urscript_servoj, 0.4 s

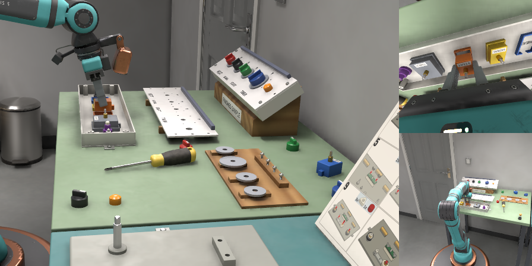R joints -32 -29 130 -4 65 15, 365 179 52, 23 8 -97, -32 95 0, 33. Base. Camera 774 -1249 448, -10 95 -31, 99 11 4
servoj([-0.5669, -0.5058, 2.2746, -0.0636, 1.1284, 0.2588])
rq_move(179)
set_base([0.000, 0.000, 0.0000])

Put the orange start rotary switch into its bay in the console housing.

servoj([-0.5651, -0.5023, 2.2901, -0.0631, 1.1095, 0.2567])
rq_move(202)
set_base([0.000, 0.000, 0.0002])
